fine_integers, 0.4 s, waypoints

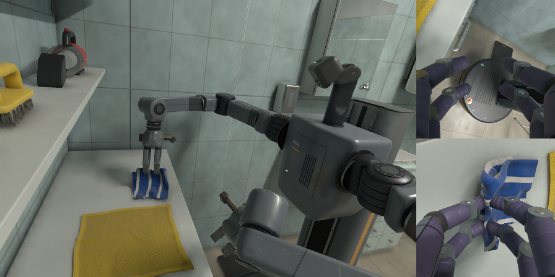R 587 -333 939, 3 12 -99, 20 97 12, 0, tips 21 -6 176, 22 13 176, -22 9 176, -22 -9 176. L 396 92 955, -14 -63 -76, -86 -30 40, 45, tips 22 32 176, 22 -33 176, -22 -32 176, -22 32 176. Camera 690 588 1445, -32 -88 -35, -95 30 11
58710,-33258,93901,3223,31035,1916,0,2104,-612,17591,2211,1265,17606,-2211,913,17625,-2211,-909,17647,39594,9210,95453,20925,-13010,2972,4542,2184,3210,17576,2211,-3251,17576,-2211,-3207,17586,-2211,3183,17578

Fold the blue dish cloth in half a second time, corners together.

58084,-36301,91606,3136,30135,6507,0,2170,1950,16136,2211,-2406,15537,-2211,-2741,15370,-2211,2727,15434,39619,9224,95468,20931,-13014,2965,4594,2169,3239,17558,2211,-3343,17589,-2211,-3214,17572,-2211,3214,17586
